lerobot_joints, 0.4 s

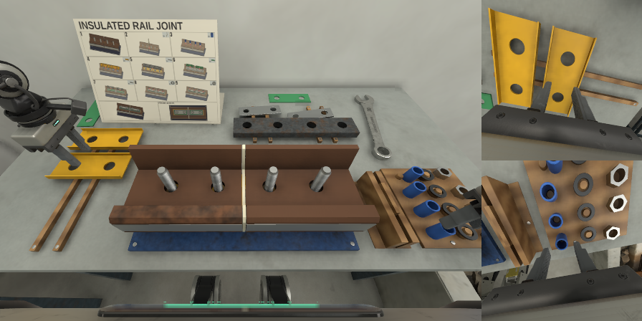R joints 87 111 -97 129 -96 82 18, 237 -437 82, -1 0 -100, 0 -100 0, 46. L joints 109 72 -124 95 -86 74 -69, 421 424 68, 0 1 -100, -100 0 0, 40. Torso joints 378. Base. Head 0 53. Camera 114 0 443, 61 0 -80, 0 -100 0
{"right_j1.pos": 87.0, "right_j2.pos": 111.0, "right_j3.pos": -97.1, "right_j4.pos": 129.1, "right_j5.pos": -95.5, "right_j6.pos": 82.1, "right_j7.pos": 18.3, "right_grip.pos": 42, "left_j1.pos": 109.0, "left_j2.pos": 72.4, "left_j3.pos": -124.0, "left_j4.pos": 95.2, "left_j5.pos": -86.1, "left_j6.pos": 73.8, "left_j7.pos": -69.1, "left_grip.pos": 37, "t1.pos": 378.1, "forward.pos": 0.0, "left.pos": 0.0, "turn_left.pos": 0.0, "pan.pos": 0.0, "tilt.pos": 52.8}

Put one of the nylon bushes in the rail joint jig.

{"right_j1.pos": 84.1, "right_j2.pos": 109.9, "right_j3.pos": -101.4, "right_j4.pos": 128.1, "right_j5.pos": -99.1, "right_j6.pos": 75.9, "right_j7.pos": 19.0, "right_grip.pos": 42, "left_j1.pos": 109.0, "left_j2.pos": 72.5, "left_j3.pos": -124.0, "left_j4.pos": 95.2, "left_j5.pos": -86.1, "left_j6.pos": 73.8, "left_j7.pos": -69.1, "left_grip.pos": 37, "t1.pos": 378.1, "forward.pos": -0.2, "left.pos": 0.0, "turn_left.pos": 0.0, "pan.pos": 0.0, "tilt.pos": 52.7}
